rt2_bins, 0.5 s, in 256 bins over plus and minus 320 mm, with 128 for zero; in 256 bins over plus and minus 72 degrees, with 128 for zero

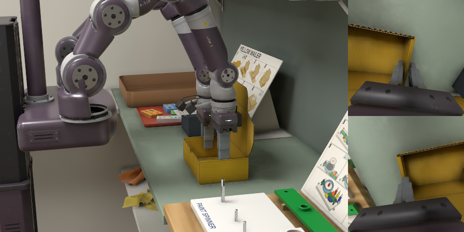R 422 -180 79, 0 0 -100, 2 100 0, 0. L 432 28 47, 0 9 -100, 2 100 9, 20. Base. Camera -5 -1613 584, 19 95 -26, 98 -21 -2

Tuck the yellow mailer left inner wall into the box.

0 128 128 130 128 128 128 254 128 127 135 111 128 128 203 128 128 128
